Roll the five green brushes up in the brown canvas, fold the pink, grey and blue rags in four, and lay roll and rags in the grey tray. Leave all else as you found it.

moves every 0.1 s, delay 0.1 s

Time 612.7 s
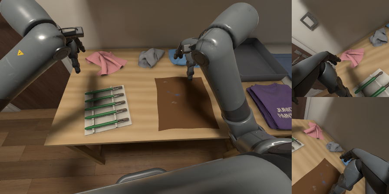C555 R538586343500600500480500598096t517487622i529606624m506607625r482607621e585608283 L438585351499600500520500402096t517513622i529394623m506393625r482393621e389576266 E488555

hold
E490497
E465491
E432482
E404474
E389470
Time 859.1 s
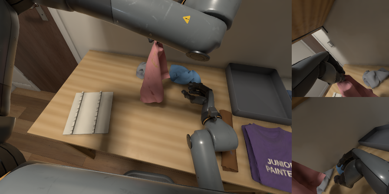C555 R547609334435526572574500567026t517525624i525568624m506568624r486568621e553617196 L512563353480594528556534425000t515463625i524449625m506448625r487452621e447513314 E508555

hold
hold
hold
hold
hold
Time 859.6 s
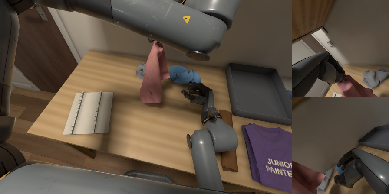C555 R547609334435526572574500567026t517525624i525568624m506568624r486568621e553617196 L512563353480594528556534425000t515463625i524449625m506448625r487452621e447513314 E508555

hold
hold
hold
hold
hold
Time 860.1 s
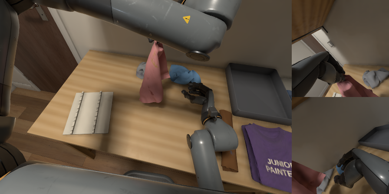C555 R547609334435526572574500567026t517525624i525568624m506568624r486568621e553617196 L512563353480594528556534425000t515463625i524449625m506448625r487452621e447513314 E508555

hold
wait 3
R498499507500494501500t500499500i500501500m500501500r500501500e531504509
R497497514500487501500
R499497517500485500500 L501500500
R499497517500485500500
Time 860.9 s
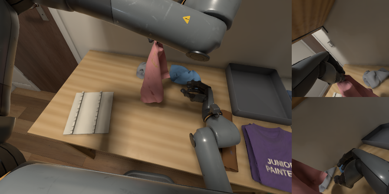C555 R545608338427526563565500576028t517525624i526569624m506569624r485569621e573618204 L512563353480594528556534425000t515463625i524449625m506448625r487452621e447513314 E508555

R497496516500485500500
R497496516500486500500
R497496516500486500500
R497497516500485500500
R496497516500484500500
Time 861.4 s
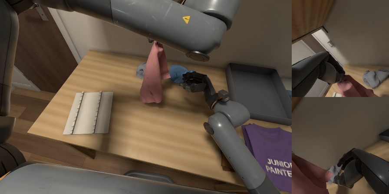C555 R543606346412525540541500591028t517525624i526569624m506569624r485569621e604608222 L512563353480594528556534425000t515463625i524449625m506448625r487452621e447513314 E508555

R496497516500486500500
R494498511500492500500
R490501505
R487502503500499499500
R487502503500499499500
